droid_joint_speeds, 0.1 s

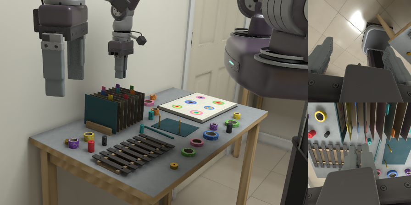R joints 15 45 18 87 4 31 2, 481 -289 216, -1 4 -100, -34 -94 -4, 11. L joints 20 32 6 95 0 47 -21, 466 339 361, 0 0 -100, 0 -100 0, 94. Torso joints 881. Base. Camera 284 873 515, 6 -95 -32, -99 -8 6

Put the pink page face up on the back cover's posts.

[0.27, 0.60, -0.16, -0.63, 0.03, 0.22, 0.04, 0.88, 0.00, 0.00, 0.00, 0.00, 0.00, 0.00, 0.00, 0.00, 0.000, 0.000, 0.000, 0.00]
